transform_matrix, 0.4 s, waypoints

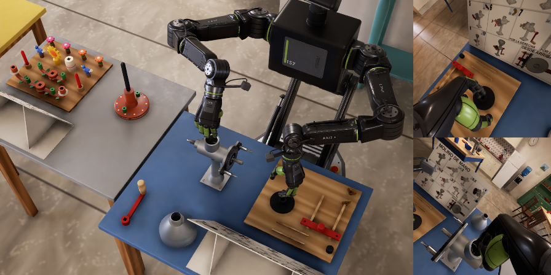R 551 -123 1069, 0 6 -100, 99 15 1, 0, tips 21 44 80, 17 48 125, 6 44 74, -10 40 67, -22 38 60. L 538 112 915, 0 -46 -89, -41 -81 42, 46, tips 15 -17 124, 23 -77 126, 6 -77 126, -10 -40 66, -21 -39 60. Base. Camera 1481 428 2475, -51 -32 -80, -49 87 -3
right matrix: -0.151 0.989 0.003 0.551 0.987 0.150 0.059 -0.123 0.058 0.012 -0.998 1.069; gripper: 0.000; thumb: 0.021 0.044 0.080; index: 0.017 0.048 0.125; middle: 0.006 0.044 0.074; ring: -0.010 0.040 0.067; little: -0.022 0.038 0.060
left matrix: 0.912 -0.409 -0.001 0.538 -0.365 -0.811 -0.458 0.112 0.186 0.418 -0.889 0.915; gripper: 0.046; thumb: 0.015 -0.017 0.124; index: 0.023 -0.077 0.126; middle: 0.006 -0.077 0.126; ring: -0.010 -0.040 0.066; little: -0.021 -0.039 0.060
base: 0.000 0.000 0.000

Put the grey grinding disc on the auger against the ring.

right matrix: -0.151 0.989 0.003 0.551 0.987 0.150 0.060 -0.124 0.059 0.012 -0.998 1.068; thumb: 0.022 0.045 0.081; index: 0.017 0.047 0.124; ring: -0.010 0.040 0.066; little: -0.022 0.038 0.059
left matrix: 0.869 -0.495 -0.015 0.535 -0.495 -0.869 0.008 0.137 -0.017 0.001 -1.000 0.881; thumb: 0.015 -0.016 0.124; index: 0.023 -0.078 0.126
